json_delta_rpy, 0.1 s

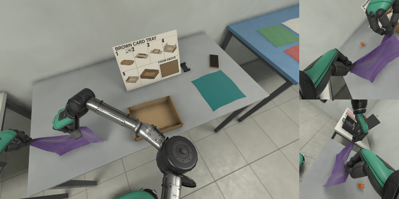R 513 -60 1052, 1 8 -100, 18 98 8, 0, tips 13 38 124, 21 45 124, 3 48 126, -13 47 122, -27 49 109. L 532 119 1050, 15 -5 -99, -94 29 -15, 0, tips 15 -46 124, 22 -51 126, 4 -48 125, -13 -47 121, -28 -49 109. Base. Camera 220 -313 1601, 49 -15 -86, -35 -94 -4

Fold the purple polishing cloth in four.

{"right": {"position": {"x": 1.7, "y": -1.1, "z": -5.4}, "grip": 0.01}, "left": {"position": {"x": 2.1, "y": 0.3, "z": -4.7}, "rotation": {"roll": -0.1, "pitch": 0.8, "yaw": 0.0}}}
